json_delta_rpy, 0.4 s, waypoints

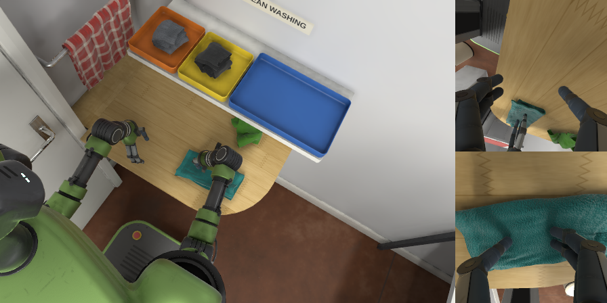R 496 -66 28, 0 -2 -100, 9 -100 2, 61, tips 0 -40 146, 12 38 147, -12 39 147. L 424 194 67, 0 -37 -93, 93 35 -14, 89, tips 0 54 145, 12 -53 147, -12 -53 146. Base. Camera 118 -215 1284, 37 9 -93, 50 -86 11

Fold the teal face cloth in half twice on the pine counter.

{"right": {"position": {"x": 0.0, "y": 0.0, "z": -8.0}, "rotation": {"roll": 0.0, "pitch": -0.1, "yaw": 0.0}, "grip": 0.49, "thumb": {"thumb_x": 0.0, "thumb_y": 0.1, "thumb_z": 0.1}, "index": {"index_x": 0.0, "index_y": 0.8, "index_z": -0.2}, "middle": {"middle_x": 0.0, "middle_y": 0.8, "middle_z": -0.2}}, "left": {"position": {"x": -0.7, "y": 0.1, "z": 0.6}, "thumb": {"thumb_x": 0.0, "thumb_y": 0.3, "thumb_z": 0.0}, "index": {"index_x": 0.0, "index_y": 0.1, "index_z": -0.2}, "middle": {"middle_x": 0.0, "middle_y": 0.3, "middle_z": -0.1}}, "base": {"forward": -0.2, "left": -0.1, "turn_left": 0.0}}
